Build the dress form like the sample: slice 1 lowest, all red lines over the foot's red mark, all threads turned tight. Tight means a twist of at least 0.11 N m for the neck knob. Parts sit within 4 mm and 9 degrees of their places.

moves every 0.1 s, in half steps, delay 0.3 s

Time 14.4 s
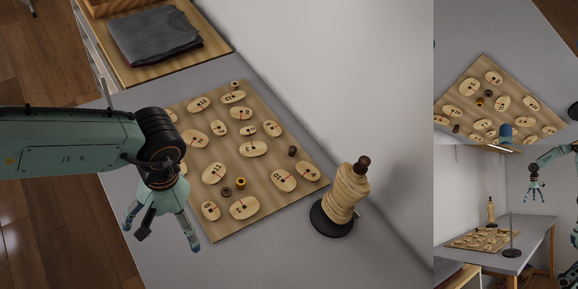C553 R480674334499600500430499572142t500418647i571541647m429541647e410577295

hold
R500494500
R501480501e500482500
R501462501e500462500
R503450503e500452500
R503450503500500500500e499452499
R501454501e499452499
R500458500e503452500
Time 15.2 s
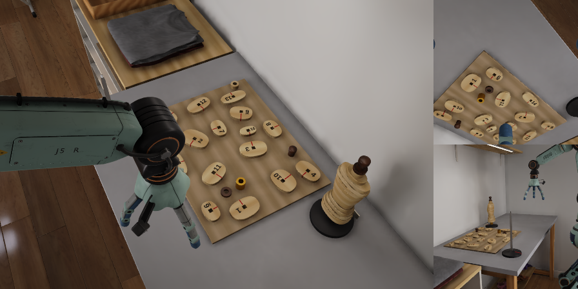C553 R480666334499600500430499572142t500418647i571541647m429541647e410571295

R500466500e504452501
R499478499e509454503
R497496497
hold
R496504496
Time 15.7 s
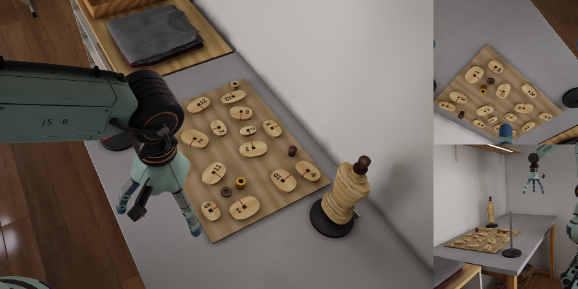C553 R480656334500600500430499572142t500418647i571541647m429541647e410558295

hold
R501496501500500500500
R506500506t500507500i494497500m506497500
R507506507t500512500i490494500m510494500
R509514511500498500500t500511500i490494500m510494500
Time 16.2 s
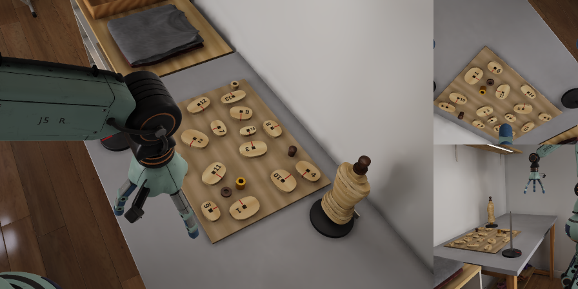C553 R480656334499600500430499572142t500418647i571541647m429541647e411558295

R516526524t500509499i491495499m509495499
R527536538500498500500t500506500i491495500m509495500
R536550549500496500500t500505500i490495500m510495500
R541558556501494499500t500505500i490494500m510494500
R543562559501494499500t500507500i490494500m510494500
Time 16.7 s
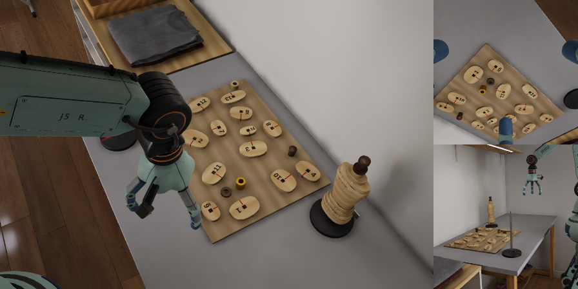C553 R484662339499600500429499571116t500433647i557533647m443533647e418559300

R545564560501494499500t500508500i490494500m510494500
R546564561501494499500t500508500i490494500m510494500
R545566563501494499500t500508500i490494500m510494500
R545564560501496499500t500508500i490494500m510494500
R545564560501496499500t500509500i489494500m511494500
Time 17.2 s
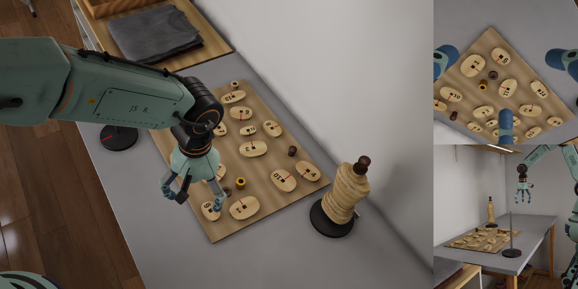C553 R496679355499600500426499567087t500443647i542524647m458524647e437567314

R545566563501494499500t500511500i489494500m511494500
R545564560501494499500t500512500i494497500m506497500
R545564560501494499500t500512500i495497500m505497500
R546564561501494499500t500512500i497498500m503498500
R546564561501496499500t500503499i494497498m506497498
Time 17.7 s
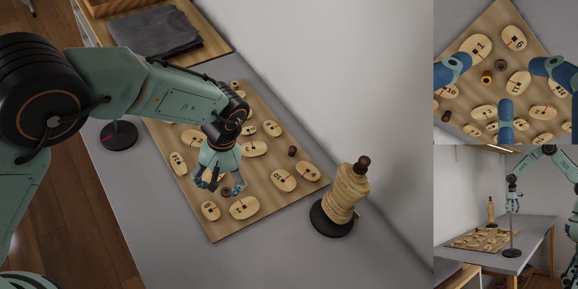C553 R508697371499600499422500563055t500458647i528516647m472516647e453582329

R542560557501496499500t500513496i482489492m518489492
R536550549501496499500t500505499i494497498m506496498
R527540538501496499500t500515496i486492494m514492494
R519528527t500498502i510505504m490506504
R512516517
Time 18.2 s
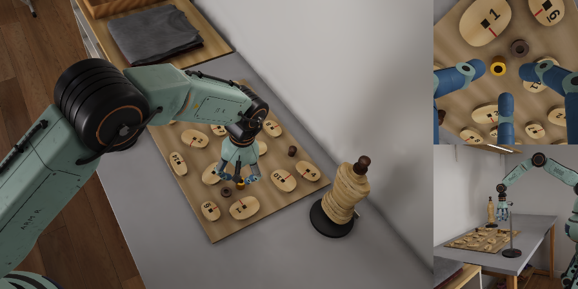C553 R520713386499600499420500560024t500474644i515509642m485508642e464602341

hold
R501502501i505503502
hold
hold
R501508499
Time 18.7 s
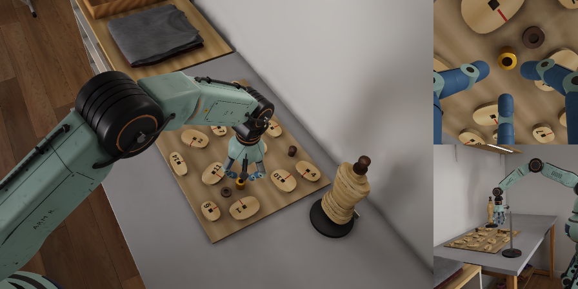C553 R522718390499600500419500559040t500472646i524513647m476514646e466608344

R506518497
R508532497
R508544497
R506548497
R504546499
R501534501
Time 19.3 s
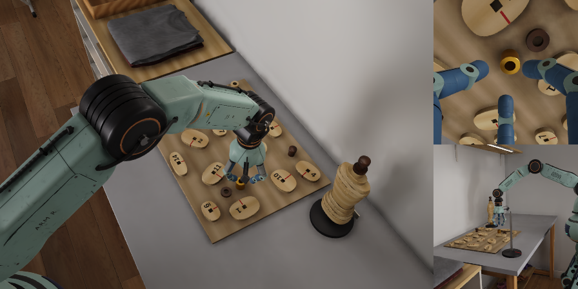C553 R524724390499600500419500559040t500472646i524514647m476514646e468612344

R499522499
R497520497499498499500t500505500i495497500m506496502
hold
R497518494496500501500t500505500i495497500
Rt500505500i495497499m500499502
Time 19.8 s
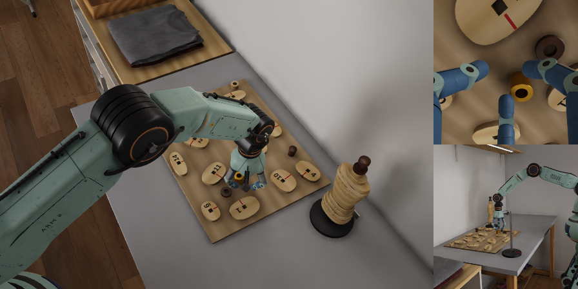C553 R525730390500600501419499559039t500472646i524514647m478513644e470616345

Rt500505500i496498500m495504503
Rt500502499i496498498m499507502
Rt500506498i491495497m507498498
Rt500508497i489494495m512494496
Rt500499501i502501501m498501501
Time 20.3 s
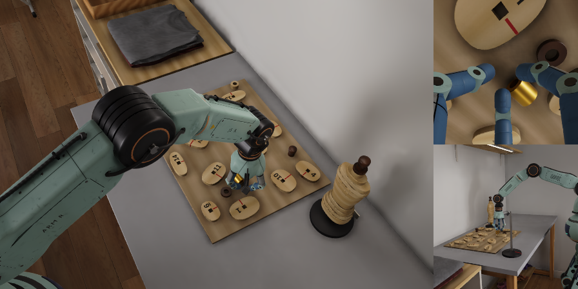C553 R524733389500600500419500559025t500480646i517510647m481510646e470617346

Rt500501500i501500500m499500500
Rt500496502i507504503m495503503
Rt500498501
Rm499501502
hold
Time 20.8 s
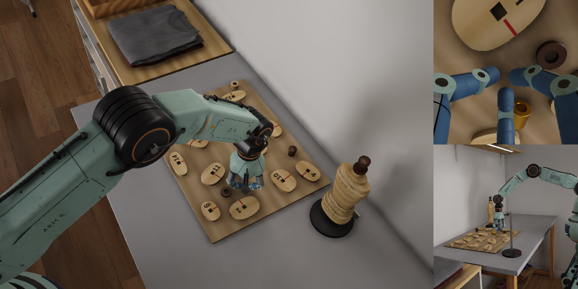C553 R524732389500600500419500558016t500484645i512507645m485508645e470617346

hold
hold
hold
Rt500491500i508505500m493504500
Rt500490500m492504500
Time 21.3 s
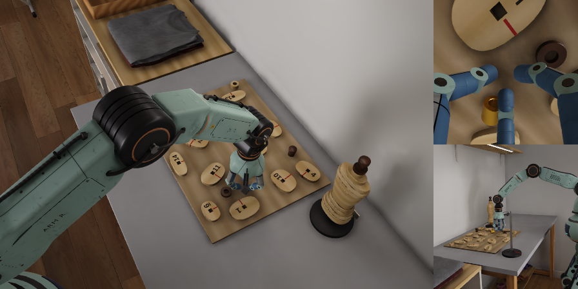C553 R524732389500600500419500558021t500482646i516509646m484510647e470617346

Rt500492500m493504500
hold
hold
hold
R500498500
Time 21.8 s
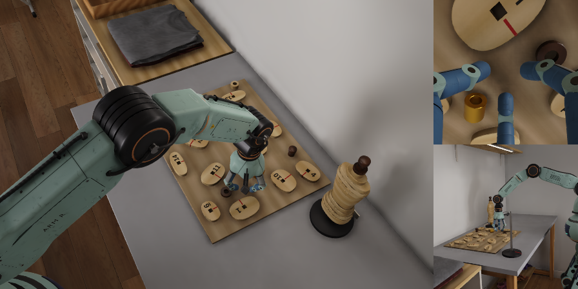C553 R524732389500600500419500558038t500472646i523513646m477513647e470617346

R500486500
R500470500
R500450500
R500442500
R500454500
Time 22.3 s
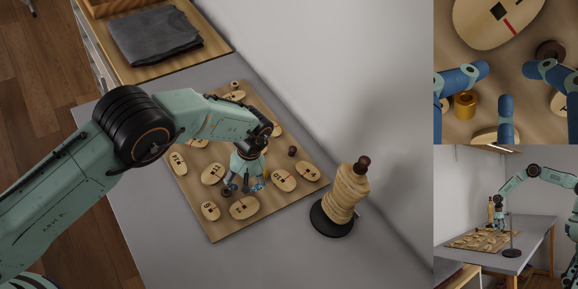C553 R524730389500600500419500558040t500472647i524514646m476514647e469615345

R499470499
hold
R500496500
hold
hold
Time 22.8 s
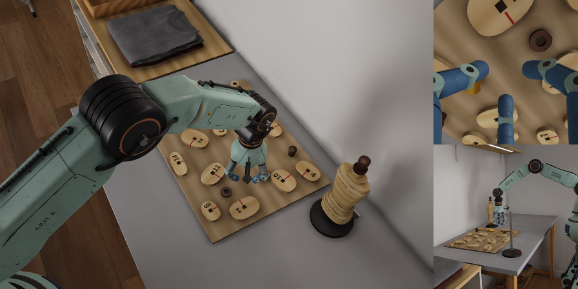C553 R524719389500600500419500558040t500472646i524514646m476514647e467609343

R501500501500504500500t500498500i502501500m498501500
R503502503500508497500
R504502504499516496500
R506502506500522494500
R507502507500530494500
R509504508498534493500
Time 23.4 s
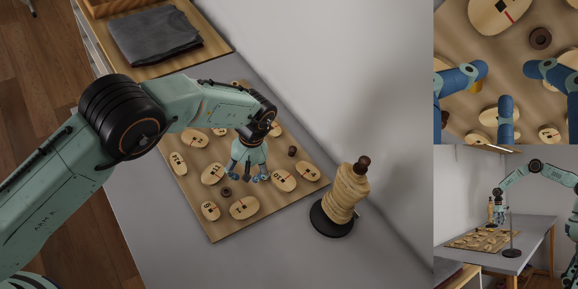C553 R525719390501600500421501562043t500470647i525515646m474515647e467609344

R509504508500536492500
R509504508501536490500
R510502507501534490500
R510504510503536491500
R510504510503536491500
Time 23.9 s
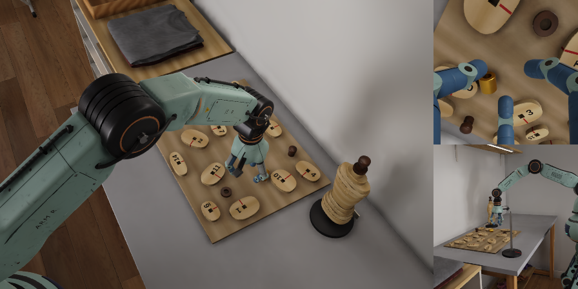C553 R527719392507600498444506583044t500470647i526515646m474515647e466610345

R509502508503536491500
R509502508504536490500
R510504507504534490500
R509504508504534490500
R509504508504536490500
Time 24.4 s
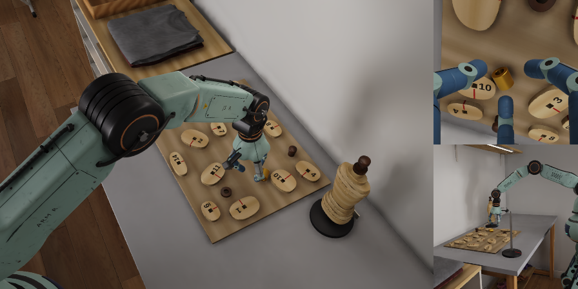C553 R530720394515599496475508597044t500470647i526515646m474515647e465612347

R509502508505536489500
R509502508507534490500
R507502507506530491500
R509504506504526493500
R504502504503518494500
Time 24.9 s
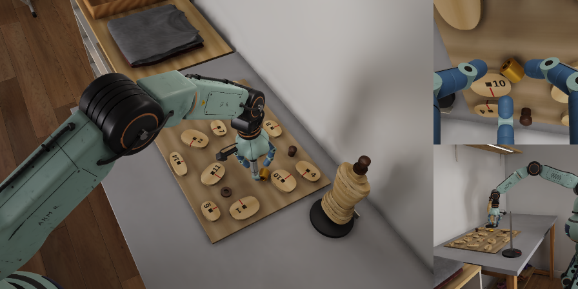C553 R533721396523597494509505599044t500470647i526515646m474515647e465614349

R503502503503510497500
R501500501501504499500
hold
hold
R503510500503502503500
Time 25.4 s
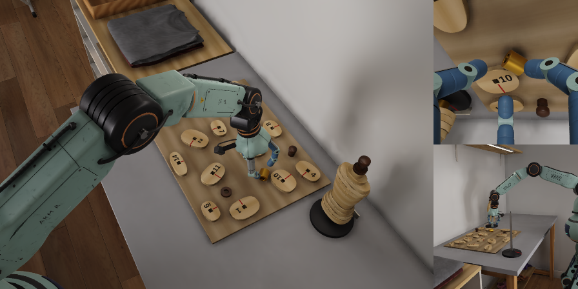C553 R534722397526596492527500596044t500470647i526515646m474515647e464615350

R507520498503504506500
R511530497503506508500
R514534497503508508500
R511536497
R507534498
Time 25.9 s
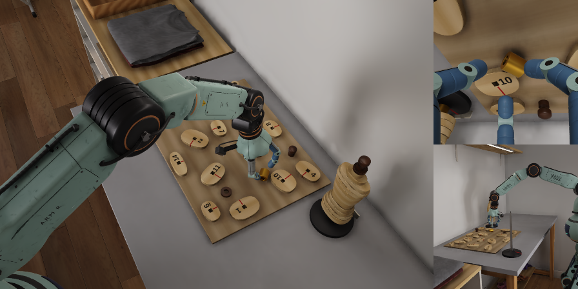C553 R535724397523597493529500596044t500470647i526515646m474515647e467619350

R504528499500500500500
R504524499
R504514499
hold
hold
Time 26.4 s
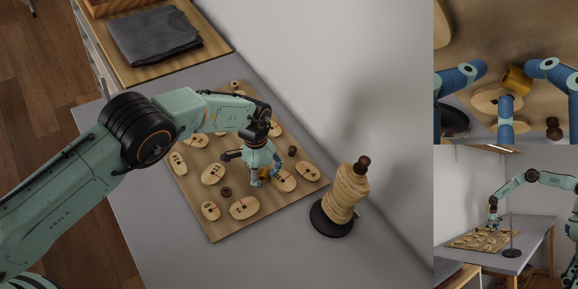C553 R537733396520598493532500595044t500470647i526515646m474515647e469627351

Rt500511500i491495500m510495500
Rt500503499i497498499m504498499
Rt500506498i493496498m509495497
Rt500505498i492496497m509495496
Ri493496498m507496498
hold
